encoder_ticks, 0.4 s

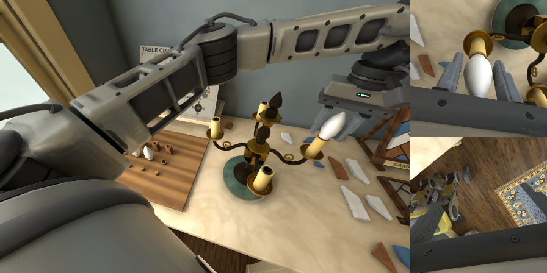R joints 24 116 14 109 129 -115 26, 250 -390 441, 0 0 -100, 0 -100 0, 110. L joints 101 0 -85 63 -82 99 -113, 485 -43 287, 0 0 -100, -5 100 0, 43. Torso joints 472. Base. Head 36 44. Camera 106 49 510, 58 43 -69, 59 -80 0
2319,3365,2206,3293,3517,739,2346,110,3198,2050,1083,2763,1110,3179,759,43,472,0,0,2048,2463,2545

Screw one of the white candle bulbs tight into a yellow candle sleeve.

2319,3365,2206,3293,3517,740,2346,110,3208,2055,1068,2773,1123,3165,1271,42,472,0,0,2048,2462,2545
